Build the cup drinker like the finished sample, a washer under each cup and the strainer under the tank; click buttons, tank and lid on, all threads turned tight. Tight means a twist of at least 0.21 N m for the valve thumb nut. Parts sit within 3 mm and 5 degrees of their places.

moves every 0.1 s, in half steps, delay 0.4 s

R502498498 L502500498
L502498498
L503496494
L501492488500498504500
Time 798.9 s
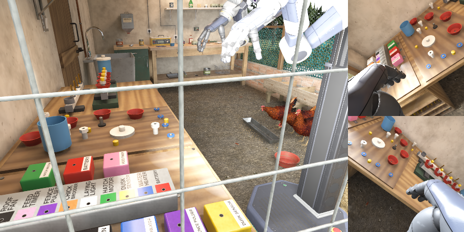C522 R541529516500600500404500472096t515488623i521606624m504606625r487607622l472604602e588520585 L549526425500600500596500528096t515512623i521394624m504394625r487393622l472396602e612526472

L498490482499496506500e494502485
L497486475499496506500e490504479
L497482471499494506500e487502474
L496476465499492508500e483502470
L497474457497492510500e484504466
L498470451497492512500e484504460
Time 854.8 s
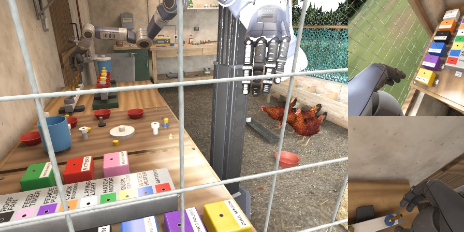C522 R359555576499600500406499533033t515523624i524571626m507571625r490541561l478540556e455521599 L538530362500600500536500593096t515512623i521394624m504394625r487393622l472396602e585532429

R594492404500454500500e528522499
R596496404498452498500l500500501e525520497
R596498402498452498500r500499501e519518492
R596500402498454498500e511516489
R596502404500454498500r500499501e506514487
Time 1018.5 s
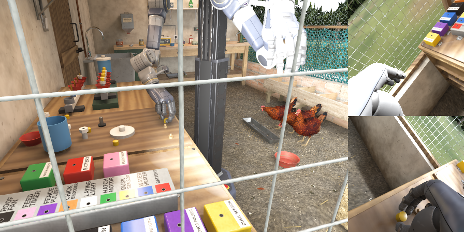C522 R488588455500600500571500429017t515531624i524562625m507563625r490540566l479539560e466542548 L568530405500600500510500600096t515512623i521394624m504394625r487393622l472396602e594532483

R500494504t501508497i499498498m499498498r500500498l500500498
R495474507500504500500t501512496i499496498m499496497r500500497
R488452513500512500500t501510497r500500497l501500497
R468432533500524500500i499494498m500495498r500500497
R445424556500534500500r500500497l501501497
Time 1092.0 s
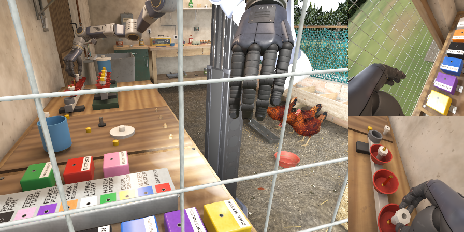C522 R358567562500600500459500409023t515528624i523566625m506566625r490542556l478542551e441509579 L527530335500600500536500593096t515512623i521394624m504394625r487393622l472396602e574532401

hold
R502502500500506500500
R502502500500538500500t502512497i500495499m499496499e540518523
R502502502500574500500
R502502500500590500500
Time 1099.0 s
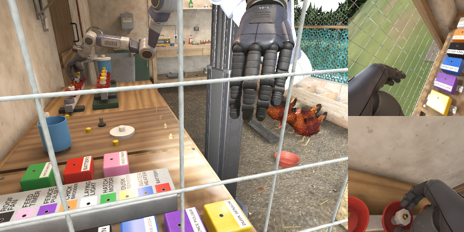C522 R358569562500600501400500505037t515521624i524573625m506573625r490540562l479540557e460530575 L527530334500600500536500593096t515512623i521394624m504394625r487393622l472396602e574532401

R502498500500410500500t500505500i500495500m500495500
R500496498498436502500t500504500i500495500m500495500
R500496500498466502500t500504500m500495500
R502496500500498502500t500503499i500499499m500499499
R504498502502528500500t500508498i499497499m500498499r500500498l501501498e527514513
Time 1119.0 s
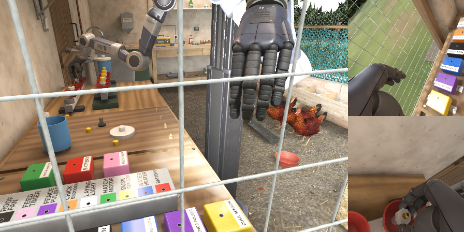C522 R359570562500600500415500553016t511530624i524565625m500559624r489543556l478542551e453543528 L527530334500600500536500593096t515512623i521394624m504394625r487393622l472396602e574532401

R498498500500516500500
R498498498500518500500
R498498498500518500500t514540480i496475490
R498498498500518500500
R498498498500518500500
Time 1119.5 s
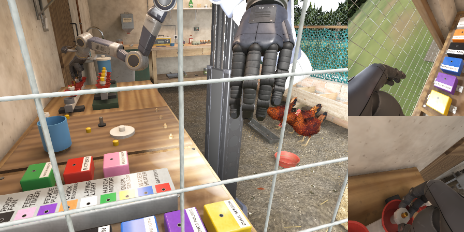C522 R359570562500600500423500564017t511530624i524565626m503560625r489543556l478542551e451542526 L527530334500600500536500593096t515512623i521394624m504394625r487393622l472396602e574532401

R496498498500518500500t515540480i493475489
R496498498500518500500
R498496498500516502500t517540479i492475488m502484492
R498496498498510502500
R496496498t519540479i490475488
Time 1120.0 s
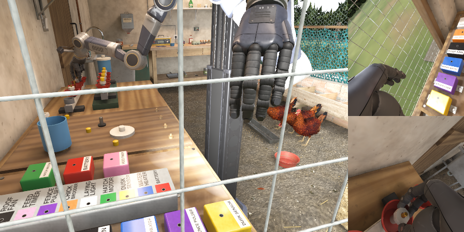C522 R359570563500600501435500576016t509531624i528563625m503560625r489543556l478542551e450541525 L527530334500600500536500593096t515512623i521394624m504394625r487393622l472396602e574532401

R494496495
hold
R496496496500500500500t519541478i493474488m499485492
Ri496475489m499486493
hold
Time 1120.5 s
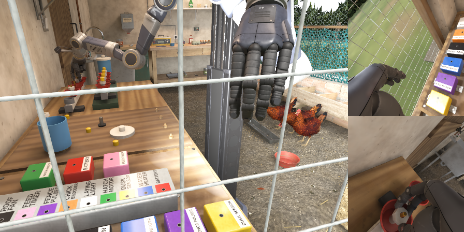C522 R359570563500600500443500582016t510531624i529563625m507560625r489543556l478542551e449540524 L527530335500600500536500593096t515512623i521394624m504394625r487393622l472396602e573532401

Ri499476490
Rt515540479i496472488m498488494
hold
R496496496i499473489
Rt500530483i505482494m500494497
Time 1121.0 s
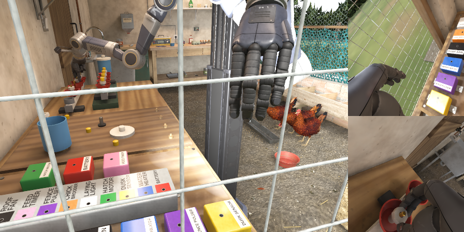C522 R359570563500600500443500582016t515531624i525566625m508558624r489543556l478542551e448540524 L527530335500600500536500593096t515512623i521394624m504394625r487393622l472396602e573532401

Rt493516492i503492498m500497499
Rt491512494i501493498m500497499
R500492502500496500500t485480509i503507504m501514508r501498510l501497509
R502482502500492500500t490480509i502506503
R504486502t488482508i502506503
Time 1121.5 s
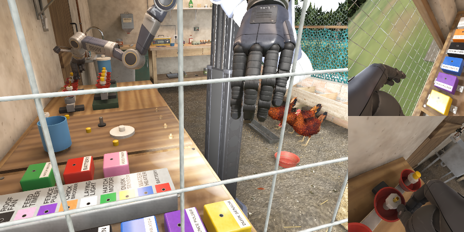C522 R359570562500600501443500582000t530556614i520550621m505544617r489543556l478542551e448540524 L527530334500600500536500593096t515512623i521394624m504394625r487393622l472396602e574532401

Ri502506502m500504502
Rt490494502
R502498502500498500500t495495500i501504500m500504500
R502492502500480500500t497487500i500512500m500512500
R502486500500460500500t499484500i500515500m500515500
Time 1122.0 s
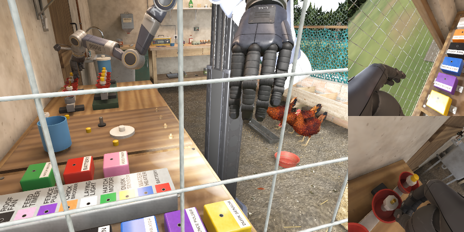C522 R359567562500600500440499580003t521539623i523556625m506557625r490541565l479539559e448540524 L527530334500600500536500593096t515512623i521394624m504394625r487393622l472396602e574532401

R502482502500450500500t500488500
R502482502500448500500
R496482502500448500500m500502500
R492486501500448500500
R488492501500448500500
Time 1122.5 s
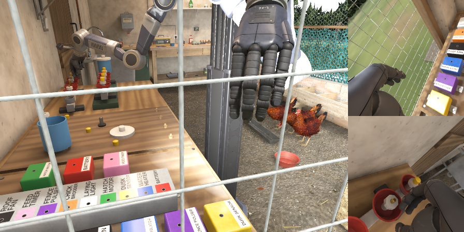C522 R359565562500600501425500566032t515523624i523570625m506571625r490541566l479539560e450542527 L527530334500600500536500593096t515512623i521394624m504394625r487393622l472396602e574532401

R486498500498448500500
R486498500498448500500
R484500500500448502500
R484500500500448502500
R486500500500448500500
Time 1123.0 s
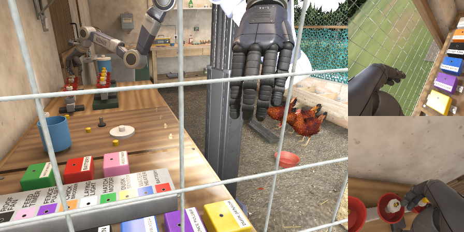C522 R357562562500600501403500523039t515520624i524573625m506574625r490541566l479539560e448540532 L527530334500600500536500593096t515512623i521394624m504394625r487393622l472396602e574532401

R486500500500448500500
R486500498500452500500
R490498499500470500500
R498498502500488500500
hold
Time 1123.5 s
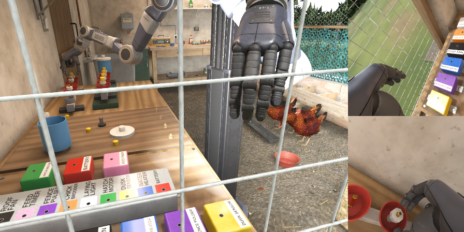C522 R351562562500600500405500469039t515520624i524573625m506574625r490541566l479539560e440534540 L527530334500600500536500593096t515512623i521394624m504394625r487393622l472396602e574532401

hold
R502508500500514502500
R502516498500526502500
R502520498500524500500
R502520500500518500500
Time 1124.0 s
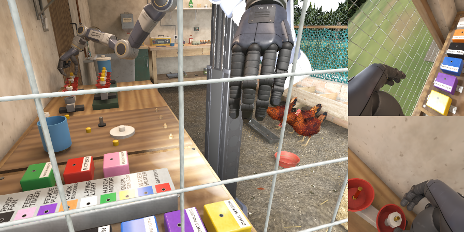C522 R350562561500600500410500455039t515520624i524573625m506574625r490541566l479539560e437531542 L527530334500600500536500593096t515512623i521394624m504394625r487393622l472396602e574532401

R502524500500510500500
R502524500
R502516500
hold
hold
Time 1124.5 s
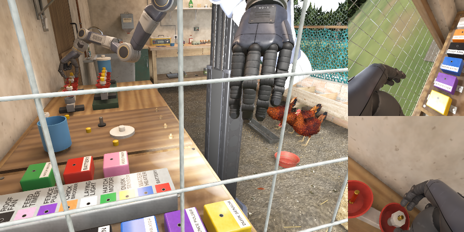C522 R350568561500600500404500472039t515520624i524573625m506574625r490541566l479539560e441535539 L527530334500600500536500593096t515512623i521394624m504394625r487393622l472396602e574532401

Rt500504500i500497500m500496500
Rt500512500i500489500m500488500
Rt500505499i500498500m500498499
Rt500501500i500499500m500498500
Rt501500500i500499500m500498500
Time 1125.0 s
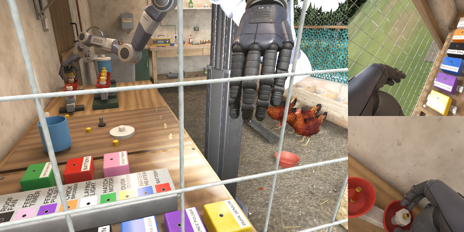C522 R350570561500600500404500472037t515521624i524573625m506573625r490541566l479539560e442535539 L527530334500600500536500593096t515512623i521394624m504394625r487393622l472396602e574532401

Rt501510498i500493499m500493499r500500499l500500499
Rt501518496i499490498m500490497r500500497l501500497
Rt501518495i499491498m500490496
Rt501515496i499493498r500500497l501501497
Rm499491497r499500497l501500497
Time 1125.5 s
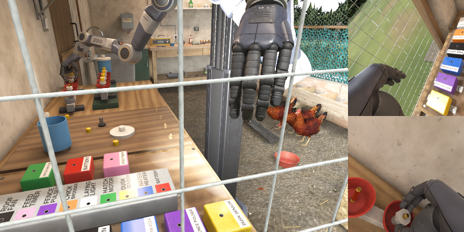C522 R350570561500600500404500472024t515527624i524566625m506567626r490541565l479539559e442535539 L527530334500600500536500593096t515512623i521394624m504394625r487393622l472396602e574532401

Rl500500498
Rr500500497l500500498
hold
Rm500492497r500501497l500501498
hold
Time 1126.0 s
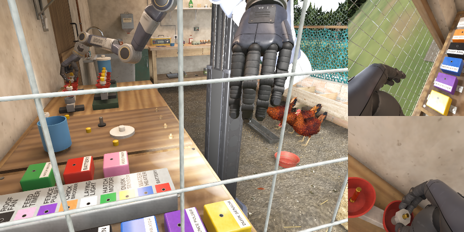C522 R350570561500600500404500472022t515528624i524565625m506566625r490541559l479539554e442535539 L527530334500600500536500593096t515512623i521394624m504394625r487393622l472396602e574532401

R502498502
R504498502500502500500r500501499l500501499
R508498503500504500500
R512498503500504500500
R518498504500506500500t502516495i498492498m500490496r499501499l500501499
R522498505500506500500t502517495i498489497m500487495
R526498505500506500500t503517494i498487496m500484494
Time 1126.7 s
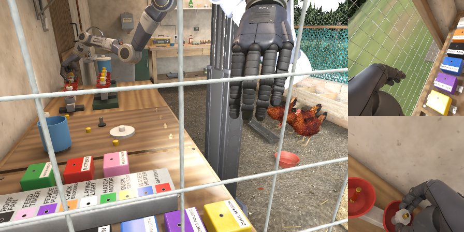C522 R350570561500600500404500473022t515529624i524565625m506566626r490542557l478541552e442536538 L527530334500600500536500593096t515512623i521394624m504394625r487393622l472396602e574532401

R526498505500508498500
R524498503500508498500
R522498501500506498500m499485494
R522498501500504498500
R520498500500504500500
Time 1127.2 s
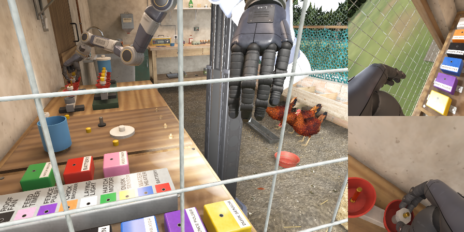C522 R354570562499600500402499480021t515530624i524566625m507568626r489543556l478542551e446538537 L527530335500600500536500593096t515512623i521394624m504394625r487393622l472396602e574532401

R518498500500504500500
hold
hold
R506496497
hold
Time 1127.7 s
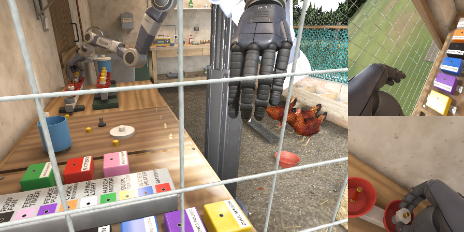C522 R357570563499600500401499484021t515530623i524566625m506567626r489543556l478542551e449541536 L526530335500600500536500593096t515512623i521394624m504394625r487393622l472396602e574532401

hold
R504498498t505530488i497481494m499479491l501499501
R502498500t507542477i496474490m499473486
R502498502t507544475i496474489
R500498504t508545474i496474488m500473485
R498498504m500473486l500501499
R497498508t508546474
R497498510500502500500
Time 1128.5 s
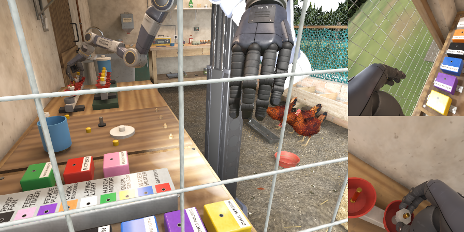C522 R357570563499600500401499484020t515530624i522565625m505566625r489543556l478541552e448540536 L527530334500600500536500593096t515512623i521394624m504394625r487393622l472396602e574532401

hold
Rt509548473i502474490m502475487
R499498510500500502500
R499498508500492502500
R499498506500482502500
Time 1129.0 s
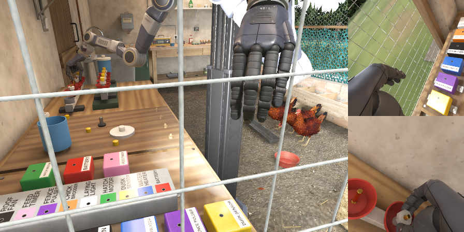C522 R357570562500600500401500483020t513529624i518564625m503564625r489543556l478542551e447540537 L527530334500600500536500593096t515512623i521394624m504394625r487393622l472396602e574532401

R499498506502478500500
R500498504502476500500
R500498504500474502500t503547473
R500498504500474502500
R500498502500476500500
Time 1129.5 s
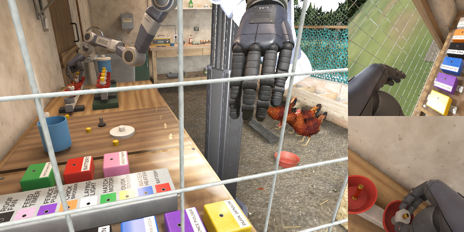C522 R357570563500600500405500470019t518529624i523564625m505563625r489543556l478542551e446538539 L527530334500600500536500593096t515512623i521394624m504394625r487393622l472396602e574532401

R500498502500476500500
R500498502500474502500t498546473i497473488m501478487
R502498500500474500500
R502498500500474500500t495546473m501479488
R500498502500474502500t494545474i493476489m502478487
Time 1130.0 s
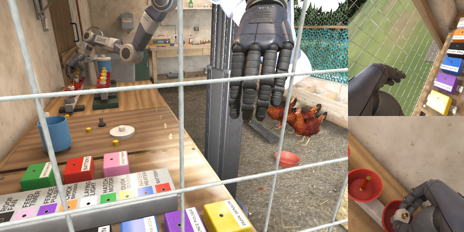C522 R357570564500600500413500451018t522530624i523565626m504562625r489543556l478542551e442535543 L527530334500600500536500593096t515512623i521394624m504394625r487393622l472396602e574532401

R500498500500474502500
R500498500500476500500
R498498500500486500500
Rt499535484i493483493m498479491
R496498502500504500500t502513496i497495498m499491497
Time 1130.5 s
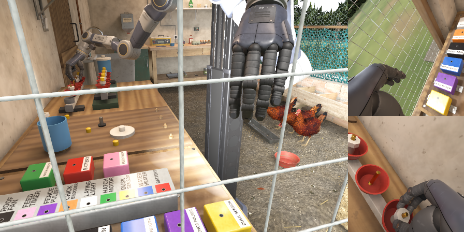C522 R357570564500600500429500430018t518531623i528562625m507565625r489543556l478542551e438531547 L527530335500600500536500593096t515512623i521394624m504394625r487393622l472396602e574532401

R496498504500508500500t505499500i501502500m500499500
R494498503500510500500t504498500i501504500m501501500
R498498502500512500500t503498500i501504500m501503500
Rt501499499i500504500m500505500
Rt499493500i498508501m500507500r500498504l501498503
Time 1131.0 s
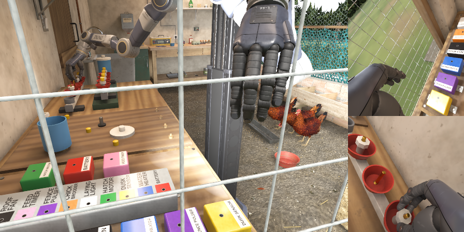C522 R357570563500600500430500428021t515528624i528562625m506567626r489543556l478542551e438530548 L527530334500600500536500593096t515512623i521394624m504394625r487393622l472396602e574532401

R502498500t498493500m499504499r500499504l501497505
Rt498496500i496504500r500498507l500499503
R502500502500506500500l500499505
R502500500500538500500t499501500r500499505
R502500500500566500500r500500502l501499504
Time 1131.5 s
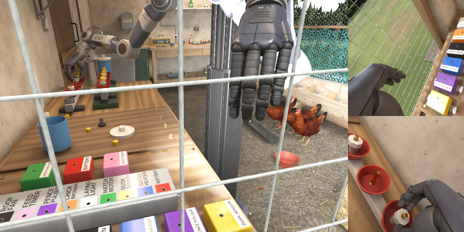C522 R356570563500600500427500432038t516520624i527572626m506573625r490541560l478540554e438531547 L527530334500600500536500593096t515512623i521394624m504394625r487393622l472396602e574532401

R504498498500550502500r500500502
Ri499500500
R500500500500502500500
Rt500503500i500497500m500497500
Rt500511500i500489500m500489500
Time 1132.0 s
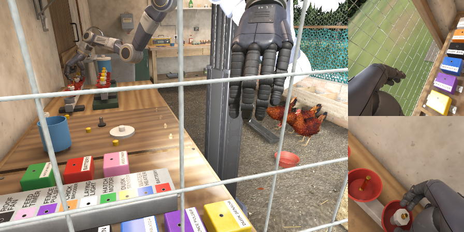C522 R357570563500600500408500460037t515520624i524572625m506573625r490540565l478539559e444537541 L527530334500600500536500593096t515512623i521394624m504394625r487393622l472396602e574532401

Ri500489500m500489500
Rt500504500i500489500m500489500
R502498500t501512497i499496498m500497498r500500499l500500499
Rt503531488i497488494m499489493r500500497l501501498
Rt505543479i496482491m499484490l501500497
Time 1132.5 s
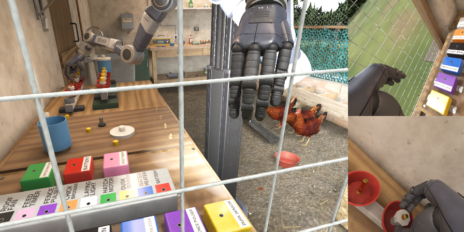C522 R356570563500600500408500461024t515526625i524565626m506565625r490540566l479539560e444537541 L527530335500600500536500593096t515512623i521394624m504394625r487393622l472396602e574532401

Rt504536484i497484494m500486493r500500497l501501497
R500496500t505538481i498481492m500484492r500500497
Rt506542478i497478491m500481490r500500497l501500498
R500496500500504500500t506544476i497477490m499480489r500500497l500500498
R500496500500530500500l500500498
